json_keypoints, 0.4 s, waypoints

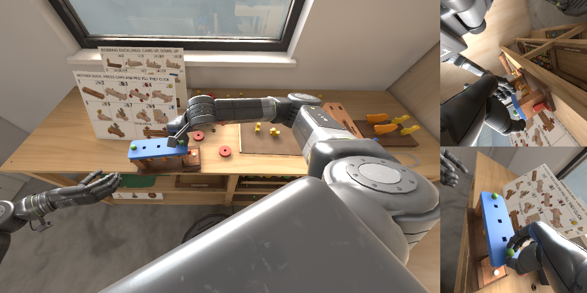R 420 -52 144, 3 3 -100, 87 49 4, 15, tips 15 29 125, 24 59 126, 6 59 126, -10 40 66, -21 39 59. L 415 223 113, 70 -65 -31, 70 71 10, 59, tips 15 -10 124, 22 -84 125, 4 -84 125, -12 -85 122, -27 -86 109. Base. Head -27 55. Camera 65 -31 602, 49 -26 -83, -46 -89 1
{"right": {"points": [417.0, -55.2, 264.0, 404.9, -60.6, 143.5, 435.2, -43.4, 144.7], "thumb": [15.3, 29.3, 124.6], "index": [24.2, 59.4, 125.7], "middle": [6.3, 59.0, 126.0], "ring": [-9.6, 39.9, 65.9], "little": [-21.5, 38.9, 59.5]}, "left": {"points": [331.4, 300.2, 150.2, 442.9, 250.6, 117.3, 387.4, 194.5, 109.5], "thumb": [14.6, -9.7, 124.1], "index": [21.5, -84.1, 125.0], "middle": [4.3, -83.9, 124.9], "ring": [-12.4, -85.0, 121.5], "little": [-27.2, -86.4, 109.1]}, "base": [0.0, 0.0, 0.000], "head": [-0.475, 0.968]}

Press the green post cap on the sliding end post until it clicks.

{"right": {"points": [416.2, -55.5, 268.3, 410.6, -57.3, 148.0, 428.0, -47.4, 148.7], "thumb": [15.4, 35.5, 123.6], "index": [23.2, 59.1, 124.8], "middle": [6.3, 57.9, 125.0], "ring": [-9.6, 40.4, 61.3], "little": [-20.6, 40.0, 56.1]}, "left": {"points": [331.3, 300.1, 150.2, 442.9, 250.6, 117.3, 387.4, 194.4, 109.4], "thumb": [14.9, -10.3, 124.7], "index": [21.4, -83.6, 125.4], "middle": [4.3, -83.8, 125.0], "ring": [-12.4, -84.8, 121.5], "little": [-27.1, -86.4, 109.1]}, "head": [-0.476, 0.967]}
